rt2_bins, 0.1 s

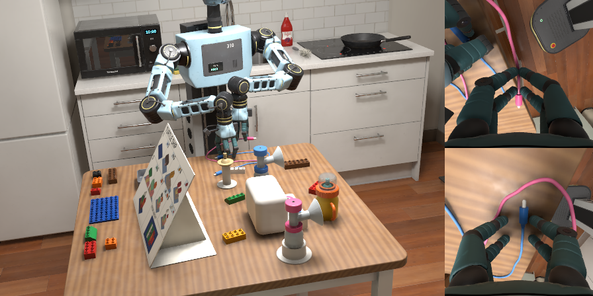R 454 -164 17, 0 0 -100, -100 1 0, 32, tips 19 -24 131, 19 24 131, -19 24 131, -19 -24 131. L 405 -72 52, -1 0 -100, -81 58 0, 0, tips 19 7 132, 19 -9 132, -19 -9 131, -19 9 131. Base. Camera 2220 -961 880, -84 37 -40, 43 90 -6

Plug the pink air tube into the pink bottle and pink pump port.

0 128 128 128 128 128 128 180 128 128 128 128 128 128 128 128 128 128 128 128 128 128 128 128 128 128 255 128 128 128 128 128 128 128 128 128 128 128 128 128 128 128
